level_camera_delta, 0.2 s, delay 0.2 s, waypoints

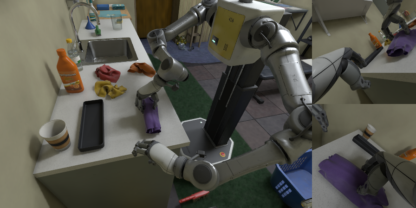R -31 537 572, -2 100 0, -96 -2 -26, 39, tips 12 12 134, 26 67 136, 6 67 136, -12 64 132. L -23 548 329, -54 79 31, 68 62 -39, 50, tips 13 -18 134, 25 -84 136, 7 -83 135, -11 -84 131. Base. Camera 1505, 2 66 75, 100 -3 0

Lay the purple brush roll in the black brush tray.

R500490500500500501485t502522498i499488496m500494497r500496499 L500500500500500500499t500500500m500500500r500500500 B500501500
